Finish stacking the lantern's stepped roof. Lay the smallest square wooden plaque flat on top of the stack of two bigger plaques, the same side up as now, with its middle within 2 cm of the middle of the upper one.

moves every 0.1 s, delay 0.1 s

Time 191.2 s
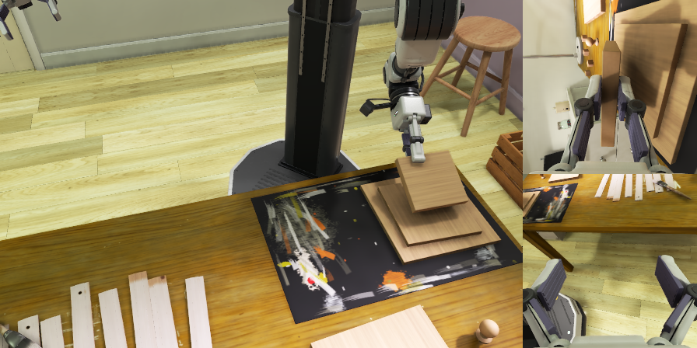C545 R374620480548545425413518455096e383534557 L578670429502537407492593537016e565588433

L499516499
L500512500500501500521
L501506501
L501502501
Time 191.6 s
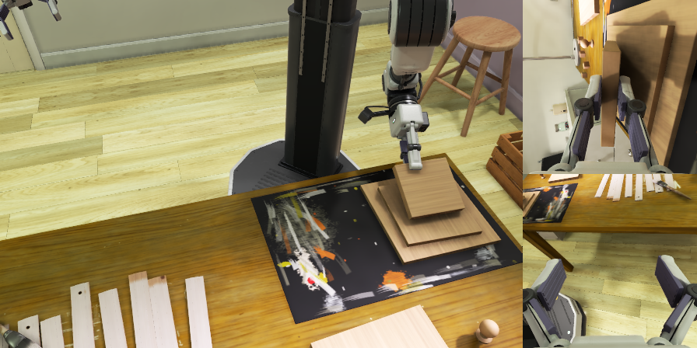C545 R374620480548546425413518455096e383534557 L577675428501537407492593536019e563593434

hold
L501500501501500500500
L500505503504500501500
L500510505508500501500
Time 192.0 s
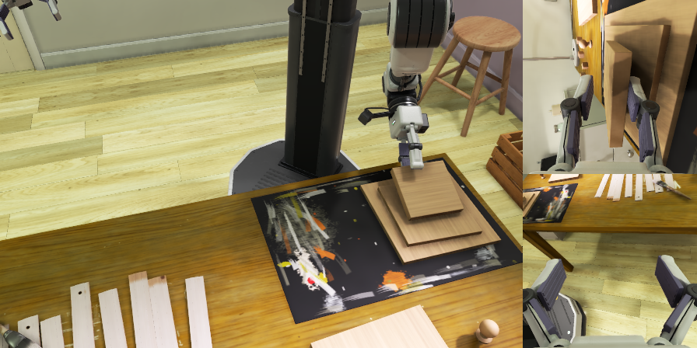C545 R374620480548545425413518455096e383534557 L577676428501537407492593537037e563593435

L500512505513500502500
L501512504517500503500
L501510504518500504500
L500509505517500504500
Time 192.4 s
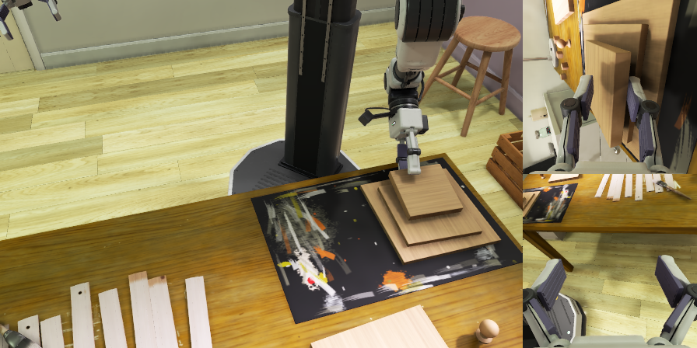C545 R374620480548545425413518455096e383534557 L577681430500553415489584553037e565589433

L499504508511500502500
L499500510505500501500
L500495510
L502492506
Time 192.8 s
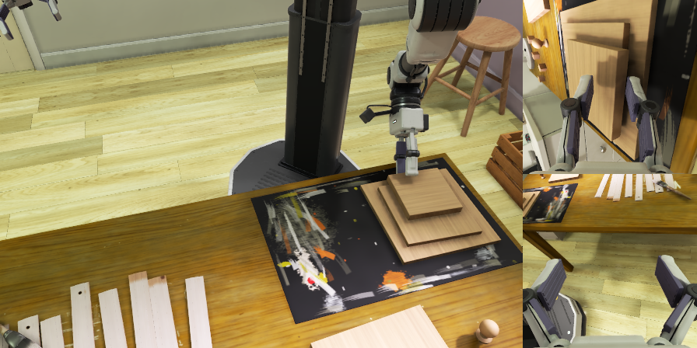C545 R374620480548545425413518455096e383534557 L576682433498563423487577563037e570584431

L504492500
L506495495
L507497491
L506498488
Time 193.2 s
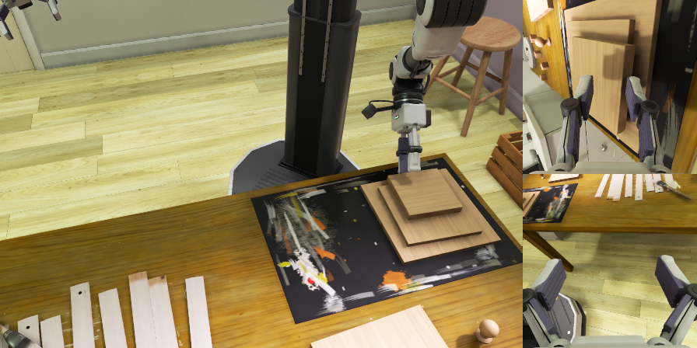C545 R374620480548545425413518455096e383534557 L578680432498563423487577563037e573582431

L505499486
L503499485
L503499485
L503499488
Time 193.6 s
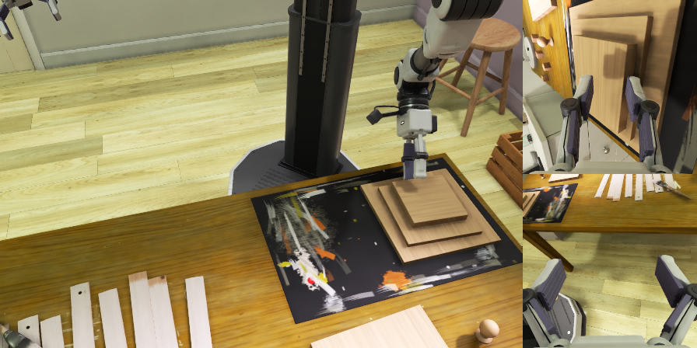C545 R374620480548545425413518455096e383534557 L579679427498563422487577563037e578578430

L503500493
L502500497
hold
R501499501
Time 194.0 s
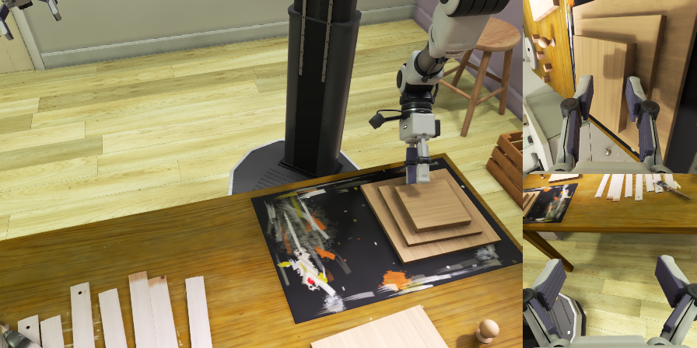C545 R374620480548546425413518455096e383534557 L580680424498563422487577563037e580576430

hold
hold
hold
L500499502
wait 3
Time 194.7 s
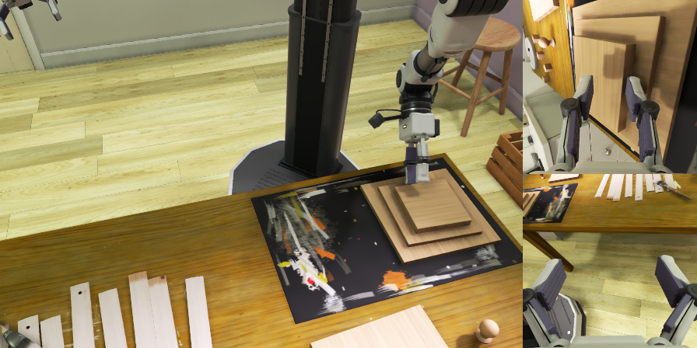C545 R374620480548546425413518455096e383534557 L580679424498563422487577563037e580576430

L500495507500500500506
L498489514500500500531
L496480523
L494474529500500500527
L495474526
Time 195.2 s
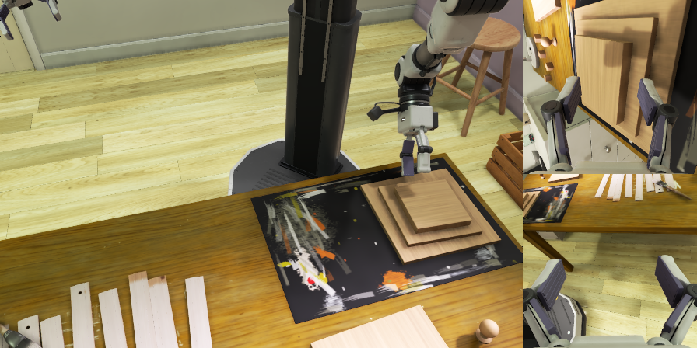C545 R374620480548546425413518455096e383534557 L579676429498563423487577563068e579575430

L496480519
L499489510
L500496504
hold
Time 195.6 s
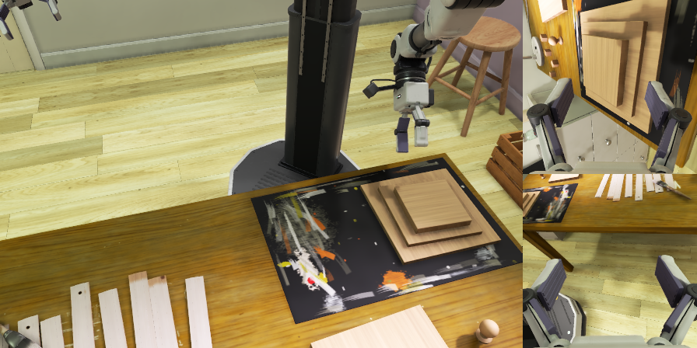C545 R374620480548545425413518455096e383534557 L577668437498564423487576563079e579573429

hold
hold
hold
hold
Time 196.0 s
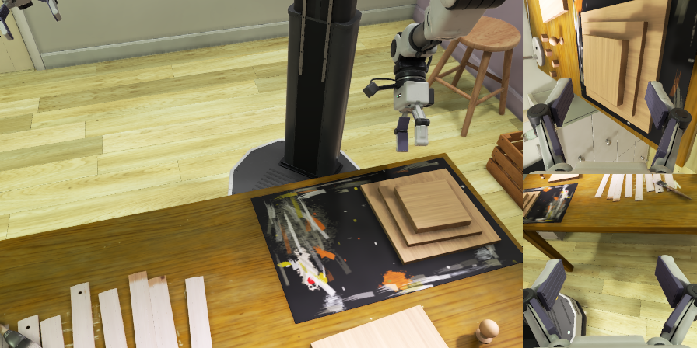C545 R374620480548546425413518455096e383534557 L577668437498563423487577563079e579573429

hold
hold
hold
hold
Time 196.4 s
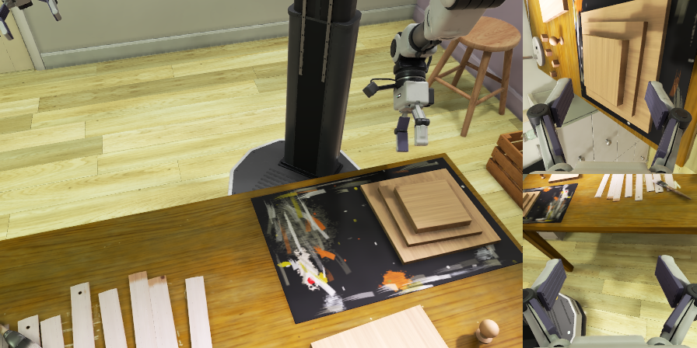C545 R374620480548545425413518455096e383534557 L577668437498563423487577563079e579573429

hold
hold
hold
hold
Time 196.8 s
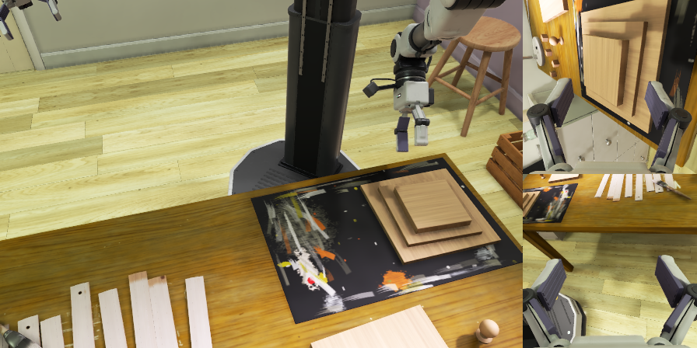C545 R374620480548545425413518455096e383534557 L577668437498563423487577563079e579573429

done
